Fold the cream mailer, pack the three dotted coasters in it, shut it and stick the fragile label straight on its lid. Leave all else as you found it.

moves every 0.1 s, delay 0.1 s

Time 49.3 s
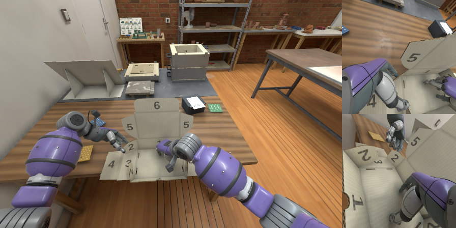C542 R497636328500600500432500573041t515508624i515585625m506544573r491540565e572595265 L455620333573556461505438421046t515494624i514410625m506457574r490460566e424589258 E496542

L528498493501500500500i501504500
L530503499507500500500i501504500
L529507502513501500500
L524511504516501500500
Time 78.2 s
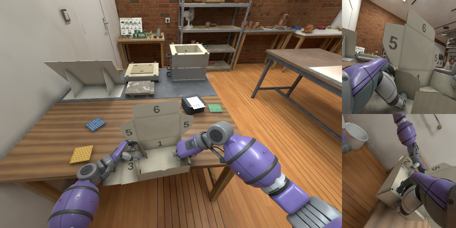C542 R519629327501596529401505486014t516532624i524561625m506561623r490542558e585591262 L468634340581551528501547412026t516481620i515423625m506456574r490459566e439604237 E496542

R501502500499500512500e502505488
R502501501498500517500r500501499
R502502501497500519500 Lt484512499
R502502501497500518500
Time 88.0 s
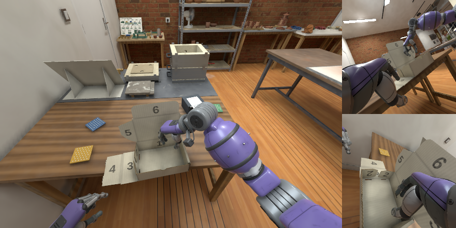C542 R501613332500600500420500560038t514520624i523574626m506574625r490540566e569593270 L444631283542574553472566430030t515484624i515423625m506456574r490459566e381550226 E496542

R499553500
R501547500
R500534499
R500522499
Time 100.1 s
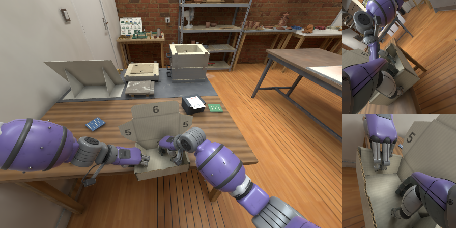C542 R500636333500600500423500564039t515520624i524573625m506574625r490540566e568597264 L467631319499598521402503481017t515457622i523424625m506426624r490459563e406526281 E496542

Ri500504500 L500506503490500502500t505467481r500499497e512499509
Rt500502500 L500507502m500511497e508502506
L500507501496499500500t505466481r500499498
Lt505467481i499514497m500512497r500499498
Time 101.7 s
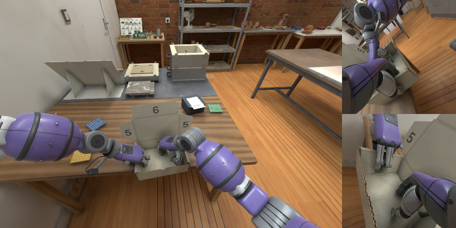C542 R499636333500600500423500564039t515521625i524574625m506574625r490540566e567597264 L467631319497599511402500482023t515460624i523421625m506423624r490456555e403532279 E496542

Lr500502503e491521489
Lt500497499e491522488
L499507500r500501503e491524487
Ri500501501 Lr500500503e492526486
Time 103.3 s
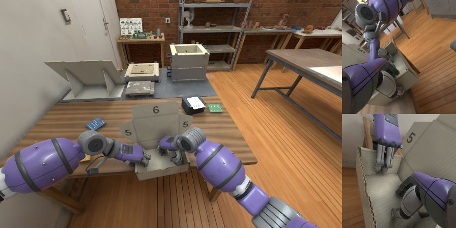C542 R499636333500600500423500564039t515520624i524574626m506574625r490540566e568597264 L467631319498599512402500482026t515462624i523420625m506422624r490458559e399569256 E496542

L499503498505500504500
L499502498507500504500
Ri500501500 L500500499507500504500t501495499
L500498499508500505500
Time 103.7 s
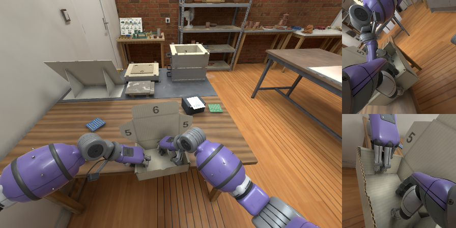C542 R500636333500600500423500564039t515519624i524574625m506574625r490540566e568597264 L468631319493598521402497482026t515462624i523420625m506421624r490458561e398570253 E496542

L500497499507500504500
L500498500504500502500
hold
Rt500502501
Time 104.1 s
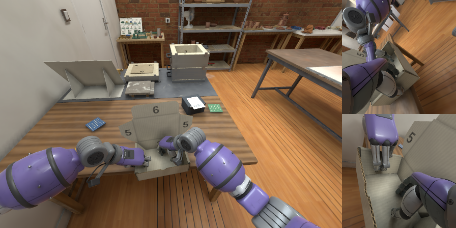C542 R500636333500600500423500564039t515520624i524574625m506574625r490540566e568597264 L467630319490596527402495481026t516461624i523419625m506421624r490458561e397570252 E496542

hold
Lt500491497i500504500m500502500
Lt502479491i500511499m500509498
Lt504467483i499518498m500516496r500500499
Ri499500500 Lt504464479i499519497m500516495r500499497
L502500500501501498500t504464479i499516497m500515496
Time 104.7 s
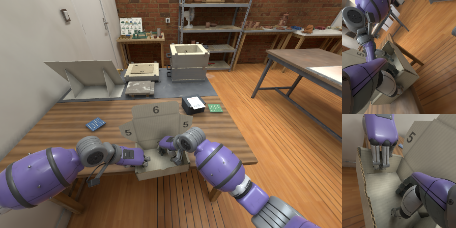C542 R500636333501600500423501564039t515520625i524574625m506574625r490540566e568597264 L467630319489596527402494481017t516457623i523425625m506427623r490458560e398570252 E496542

L501500500502501492500r500499497
L500499499502500485500
L500499500503500482500
Rt501502499 L500499501504500481500m499513495r500500499
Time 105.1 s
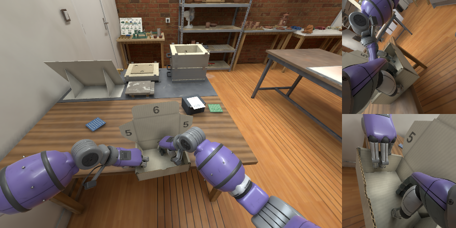C542 R500636333501600500423501564040t514519625i523573625m506574625r490540566e568597264 L467631318503595530402509482010t516454622i524428625m506429624r490457557e395570247 E496542

Rt502503499i501501501 L500498501504500481500
Rt503504499 L499498502503499482500t504467480i499511497m499514494
Rt504506499 L500497503502499488500t504469481
Rt503505500i501503501 Lt504470482m500515494
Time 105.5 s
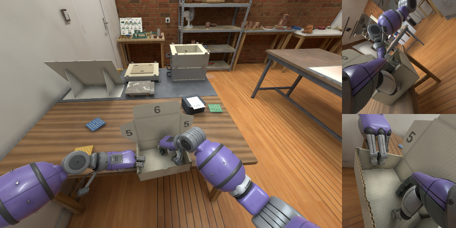C542 R500636333500600501423499564039t514518624i523572625m506574625r490540566e568597264 L466631318526591533407533483004t516449621i524432624m506430624r490457556e394573241 E496542

Ri501504501 Li498512497m500516493
L503496502501500500500
Rt502503500i502505501 L504497502499500505500
L505497503497500510500e496486517
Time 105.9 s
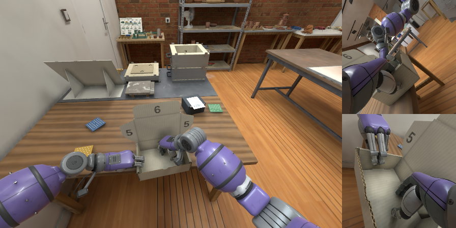C542 R500636333500600501423499564037t515521624i523572625m506574625r490540566e568597263 L466631318526591534407533483004t516449621i523431625m507430624r490457556e394572242 E496542

Rt502502500 L505496503496500512500e498485519
L504497503496500512500e501490517
L504498502497500512500
Rt502500500i500504500 L503499502496500512500
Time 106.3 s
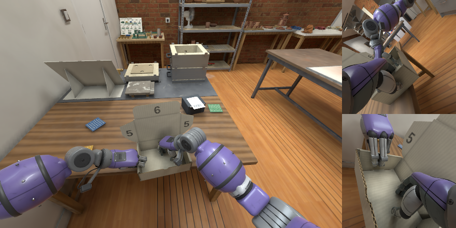C542 R500636333500600501423499564036t515522624i524574626m506574625r490540566e568597263 L467631318509595528403514482003t516449622i523431625m507431623r490457556e394568249 E496542

Rt502499501 L502501503493500508500
L501504504490500504500
Rt502498501 L500507504488500502500
Rt502496501i500502501 L500509504488500502500
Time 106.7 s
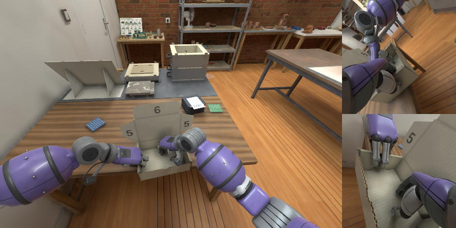C542 R500636333500600501423500564036t515524624i524576625m506574625r490540566e568597264 L467631319500598519402503482004t516450622i523431625m507432623r490458554e397568255 E496542

Ri500501501 L499510503491500502500t504469480i499513496m499512496
Rt503495501 L499510502
Rt503494501i501501500
Rt503494501i501501500
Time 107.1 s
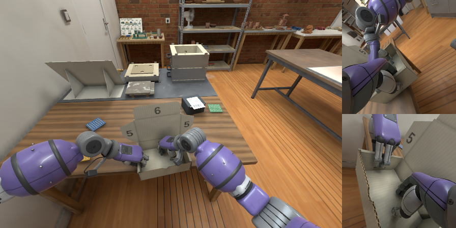C542 R500636333500600501423499564036t514523624i524575626m506574625r490540566e568597264 L467630319499599514402501483004t517450622i523432625m506432624r490458553e398568256 E496542

Rt503493501i501501500 Lt503472483i499510497m499510496
L499512502t502479489i499506498m499506498
Rt503492501i501500500 L498513502494499501500t501484493i500503499m500503499
Ri500499500 L498515502493499501500t500488494i500501499m500502499
Rt504491501 L498516503493499500500t500491496i500500499m500500499
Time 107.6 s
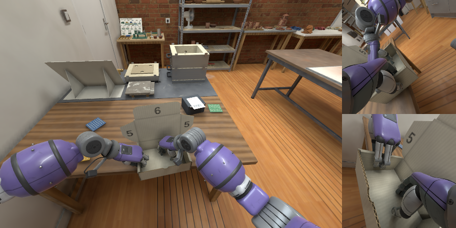C542 R500636333500600501423499564037t514523624i524575626m506574625r490540566e567597264 L467631319499599513402501482005t516451623i523431625m506431624r490458553e398568257 E496542

L497518503493499501500t500492497i500499500m500499500
Rt504491501 L496519503493499501500t500493497i500498500
L497519500t499495498i500498501m500499501
Lt499495498
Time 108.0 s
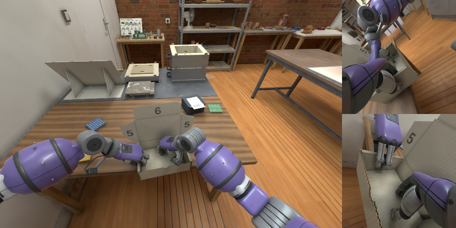C541 R499636333500600501423500564041t516518624i524574626m506574625r490540566e567597264 L467631320501599512402503482008t517452623i523429624m506430624r490458553e398568257 E496542

Rt500499500i500498500m500499500 Lt499496498i500498500m500499500
Rt499508499i499496499m500497499r500500499 Lm500499500
Rt500514498i499493499m500494499r500500497
Rt500518497i499491498m500494498 Lt499495499i501500500
Rt500515498i500495499m500496499r500500497 Lr500499504
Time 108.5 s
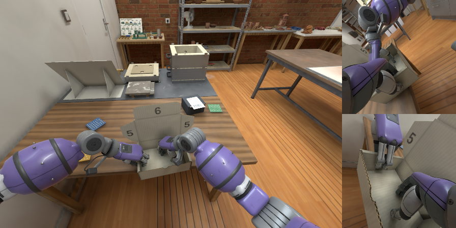C541 R500637333500600500423500564036t516519624i523571625m506569624r490540564e567597264 L467631320501599512402503482010t517453623i523427625m506429624r490458553e398568257 E496542

Rt500510499i500499500m500501500r500500497
R499502503t500505500i500503501 L499502503500500500500
Rr500500497 Lt499496498
R500502502500500500500r500501497
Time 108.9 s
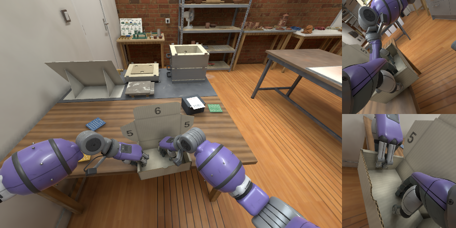C542 R500636332501600500423501564024t515529623i523567624m506569624r490540560e568597264 L467630320501599514402503482009t516451623i524427625m506428624r490457556e398568256 E496542

Lr500500501
Rr500501498
Rt500498500i501502500m500501500r500501498
R501505499t500496501i501503501m500502501r500501499 L500509498495500501500
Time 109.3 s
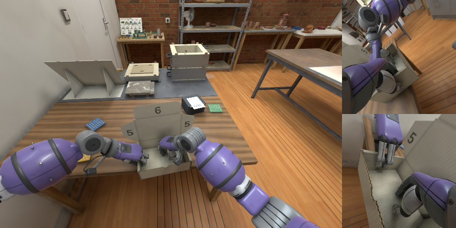C542 R500636333501600500423501564024t515529623i523568624m506569624r490541557e568597264 L467630320501599513402503482009t516452623i524427625m506429624r490457556e398568256 E496542

R501507498500499501500t500495501i501504501m500503501r500501501 L499516496492500503500
R501508498t500494501r500500503 L498518496493500503500t500496499
Rr500499504
R501508499t501493501i500503500r500499504 L497519495
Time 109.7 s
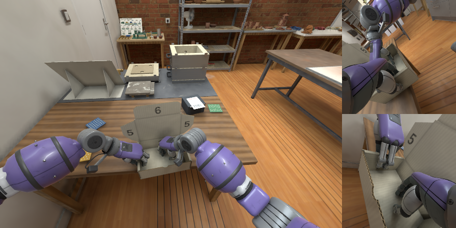C542 R499637333499600501422499563026t514529623i523569625m506572625r490542558e568597264 L467630321500600510402502482010t516453624i524427625m506429624r490458555e399568258 E496542

Rt501493501m500501500r500499503
Ri500504501r500499503
R500501502500500500500t501492502 L500501502500500500500
hold
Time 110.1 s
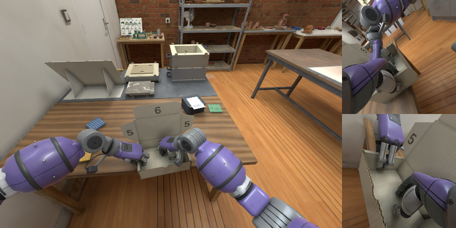C542 R499637333499600501422499563027t514528623i523570625m506572624r490540563e568597264 L467630320500599510402502482010t516453624i524427625m506429624r490458555e398568257 E496542

Rr500500501
hold
hold
R502506498499500499500t500496501i500501500m500501501r500500502 L498510497496500501500
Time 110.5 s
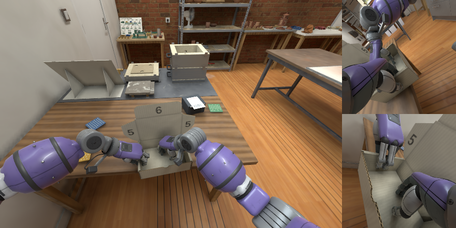C542 R499636333499600501422499563034t515524624i523573626m506573625r490540564e568597263 L467630320501599511402503482009t516452623i524427625m506428624r490457557e399568257 E496542

R502508497t500495501 L497517495495500502500
R502509497498500499500t500494501 L496518494495500503500
Rt501492501
Rt501491501i501500500
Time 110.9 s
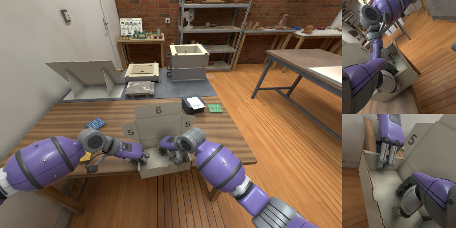C542 R499637333500600501423499563034t514525624i523574626m506573625r490540566e567597264 L467630321500600510402502482009t516452623i524427625m506428624r490458556e399568258 E496542

Rt502490501i501500500
Rt502489501 Lt500495498i499501500m500501500
R502508498t502489501 L498515496t500493497i499502500m500502499
R502507498t502490501m501501500 L499511497t500492497r500499500
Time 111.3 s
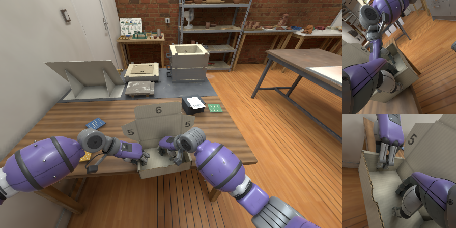C542 R499636333500600500423499563037t515522624i524574625m506573625r490540566e567597264 L467630321500599510402502482008t516452623i523428625m506429624r490458556e399568258 E496542

R502506498 L500507499495499502500
R502505499 L501503501i500501500m500502500
R502505504499501500500 L500503507497501501500
R501505510500502500500i500499500 L499503515497502501500i500501500
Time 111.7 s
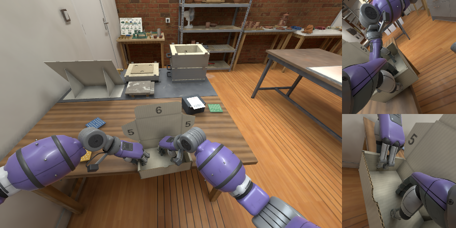C542 R500636333500600500423500563042t516516624i524574625m507574625r490540566e568596264 L468630321499600507402500481008t515452623i523429625m506430624r490457556e400568259 E496542

R500505516500504499500t500498500 L497503522498503501500t500491497i500501500
R500505519500505499500t498500500 L496504525499504500500
R500505520500504500500t497502500i500501500m499501500 L496504526499504500500i500501500
R500505520500504500500t497504500 L496504526498504501500m500502500
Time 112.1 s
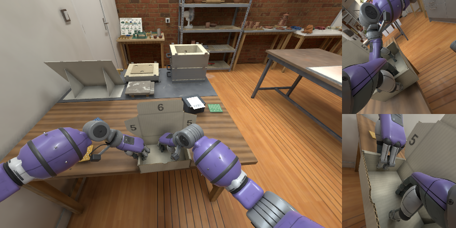C542 R499636339500600500427500568045t517513625i524572625m507573625r490540566e564595268 L467630329500600507401500487007t516452624i523430625m506430624r490457556e406569266 E496542

R500505518500504500500t497506500i500502500 L496504523498503501500
R500505515500503500500t496507500 L497504519499503500500t501489496i500503499m500505499
R500505508t496508500 L497504511
Rt496509500 L498504505i500503500
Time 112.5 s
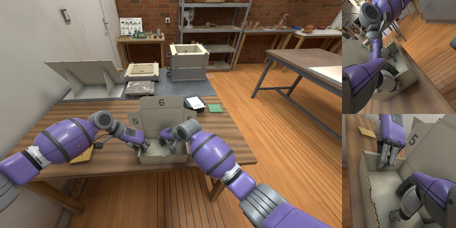C542 R499636346500600499430500571045t516514625i524573625m506574625r490540566e561593272 L466630338500600507400500493006t516451624i523430625m506430625r490457556e411568272 E496542

R501505501t497510499
Rt497510499m500499500
Rt497511498 L500501501500500500500
hold
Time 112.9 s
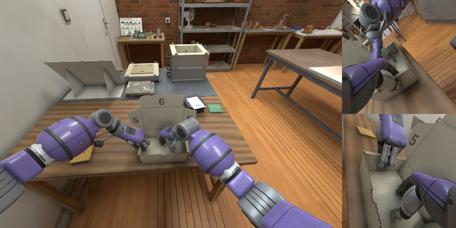C542 R499636346500600499430501571041t514518625i524574625m506574625r490540566e561593272 L466630339500600507400500493006t516451624i523430625m506430625r490457556e412568272 E496542

Rt499508499
hold
Rt500504500m501501501 Lt500491497m500504499
R501505500t501502500i500500501 L499502501t500496499i500501500m500502500
Rt501501500 L499504501498499501500t500501500i500499500m500499500
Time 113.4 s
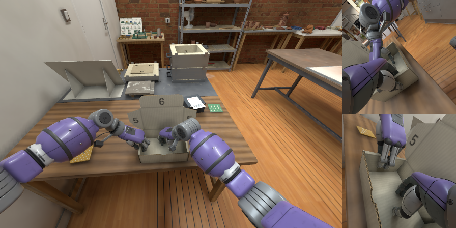C542 R499636346500600500430500571034t513524624i524574625m506573625r490540566e561593271 L466630338500600507400500493006t516451624i523430625m506430625r490457556e412568272 E496542

Rt501500500 Li500499500m500499500
Rt502499500m500501500 L498504500t500502500i500498500m500498500
Ri500501500 L498504500t500502499i500497500m500497500
Rt502498500 Lt500505498i500495500m500495500r500500501
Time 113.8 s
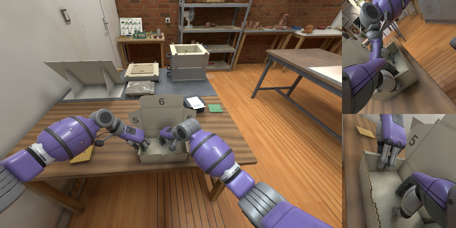C542 R499636347499600501430499571034t513524624i524573626m507573625r490540566e561593271 L466630338499600506400500492010t516453624i523428625m506428625r490457556e412568272 E496542

Rt502497501 Lt499516499i500490500m500490500r500501502
Rt503497501 Lt499527500i500486500m500486500r500503508
Rt503496501i499502500m499501500 Lt499529501i500483500m500483500r500502507
Lt500526501i500484500m500482500r500501511
